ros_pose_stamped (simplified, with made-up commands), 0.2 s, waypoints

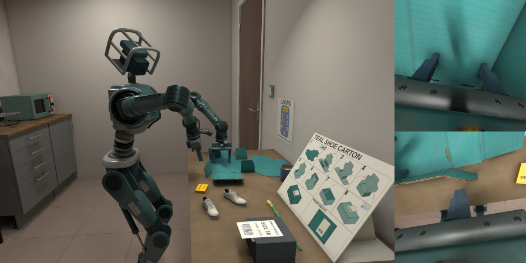R 367 -143 98, 24 15 -96, -5 -99 -16, 0. L 502 33 15, 0 0 -100, -100 8 0, 79. Base. Camera 296 -1334 507, 5 97 -22, 100 -6 -3
right_pose: {position: {x: 0.3670, y: -0.1431, z: 0.0985}, orientation: {x: -0.989, y: 0.033, z: -0.118, w: 0.079}}
right_gripper: {position: 0.0000}
left_pose: {position: {x: 0.5016, y: 0.0327, z: 0.0149}, orientation: {x: 0.677, y: -0.736, z: 0.001, w: 0.001}}
left_gripper: {position: 0.0786}
base: {forward: 0.0000, left: 0.0000, turn_left: 0.000}

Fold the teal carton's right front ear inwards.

right_pose: {position: {x: 0.3617, y: -0.1376, z: 0.0544}, orientation: {x: -0.989, y: 0.033, z: -0.121, w: 0.081}}
right_gripper: {position: 0.0003}
left_pose: {position: {x: 0.5005, y: 0.0332, z: 0.0036}, orientation: {x: 0.676, y: -0.737, z: -0.003, w: 0.005}}
left_gripper: {position: 0.0799}
base: {forward: 0.0001, left: -0.0001, turn_left: 0.000}
